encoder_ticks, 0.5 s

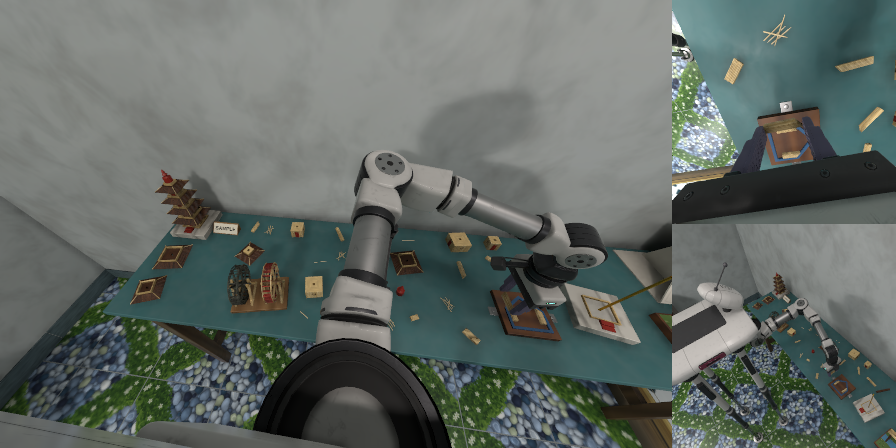R joints -1 100 99 107 84 75 -18, 544 -396 93, 1 -7 -100, 100 6 0, 51. Torso joints 628. Base. Camera 249 10 638, 67 9 -74, 13 -99 0
2039,3184,3176,3260,3008,2901,1843,51,628,0,0,2048

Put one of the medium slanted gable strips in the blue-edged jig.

2154,3123,3223,3124,3048,2870,1889,49,628,0,0,2048
